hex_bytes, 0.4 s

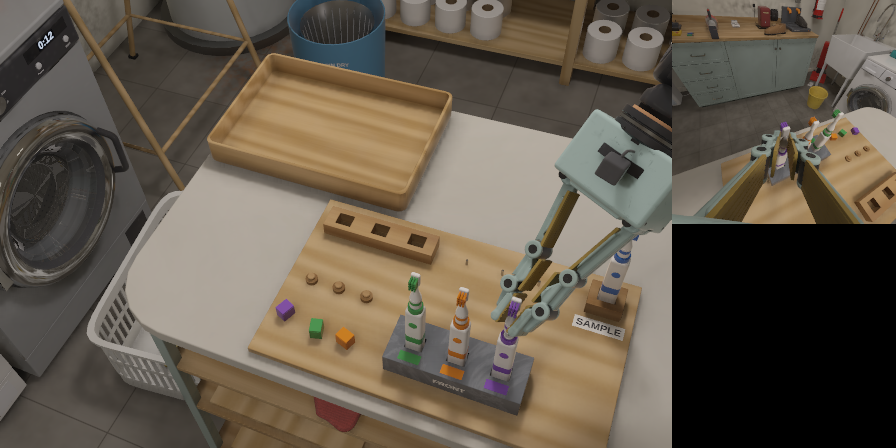R 156 770 471, -57 71 -42, -59 0 80, 14. Camera 1839, -6 78 62, 100 8 0

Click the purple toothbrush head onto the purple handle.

7A97FE857800800800F49
